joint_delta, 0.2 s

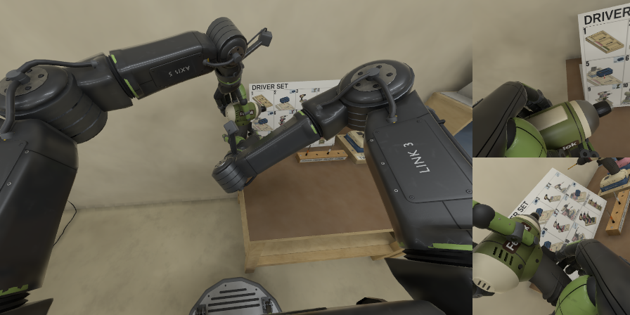R joints 109 10 -124 115 -145 102 36, 547 -56 200, 91 30 -28, 29 -95 -8, 78, tips 15 0 124, 21 94 126, 4 93 125, -13 94 122, -28 95 107. L joints 107 6 -89 70 -98 83 -85, 565 -69 267, -10 -36 -93, -90 -36 24, 45, tips 15 -14 124, 20 -75 125, 4 -73 125, -12 -71 122, -27 -86 110. Torso joints 369. Base. Camera 106 -8 539, 70 -6 -71, -9 -100 0

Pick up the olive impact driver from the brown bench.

R505505504525505518508501t500500500i500501499m500501500r500500500l500500500 L502500503497504504497485t504455484i500527492m501515495r500507498 B500500500
